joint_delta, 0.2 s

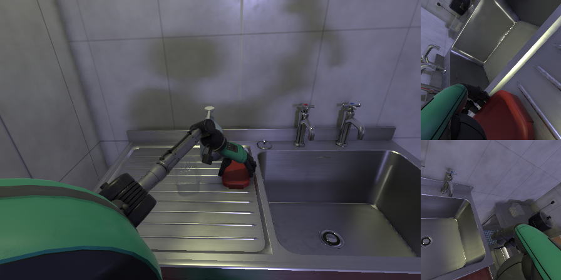R joints 122 1 -83 47 -100 90 -135, 589 28 444, 0 0 -100, 100 0 0, 96, tips 15 -12 123, 21 106 124, 4 106 125, -13 107 122, -28 104 102. L joints 40 47 -9 57 71 -69 -73, 573 505 23, 18 18 -97, -70 71 0, 92, tips 15 8 124, 21 -99 125, 4 -100 125, -13 -94 121, -27 -94 107. Torso joints 319. Camera 87 69 508, 57 67 -47, 74 -67 -4

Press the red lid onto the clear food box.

R500502500503500500501500 L490519510549504477536486t501466503i500521502m500512500r500501500l500500500
